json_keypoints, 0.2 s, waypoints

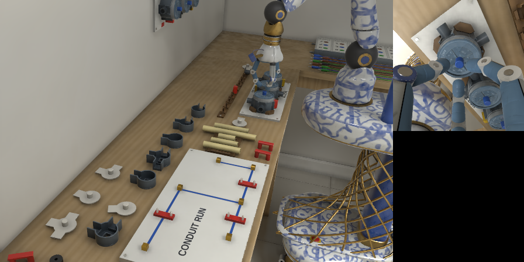R 370 175 104, 0 1 -100, 45 -89 -1, 27, tips 0 -21 146, 18 10 146, -19 11 146. Base. Camera 241 1546 655, 23 -84 -49, -96 -29 5
{"arm": {"points": [370.0, 173.7, 224.1, 359.0, 195.8, 104.3, 380.2, 154.2, 103.8], "thumb": [0.0, -21.4, 146.4], "index": [17.8, 10.2, 146.1], "middle": [-19.1, 11.1, 146.1]}, "base": [0.0, 0.0, 0.000]}

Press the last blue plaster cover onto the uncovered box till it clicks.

{"arm": {"points": [369.8, 173.9, 254.1, 355.3, 202.9, 134.3, 383.8, 147.0, 133.8], "thumb": [0.0, -32.4, 147.4], "index": [27.8, 16.1, 147.1], "middle": [-28.1, 16.1, 147.1]}, "base": [0.0, -0.5, 0.000]}
